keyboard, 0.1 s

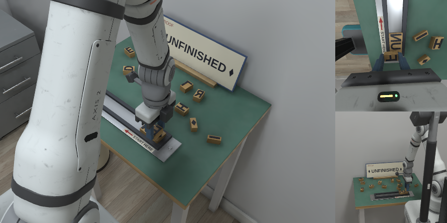R -1 678 522, 1 100 0, 61 0 79, 39. Camera 745, 4 75 66, 100 -5 0

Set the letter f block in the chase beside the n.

> a11 f1 w13 e1 x9
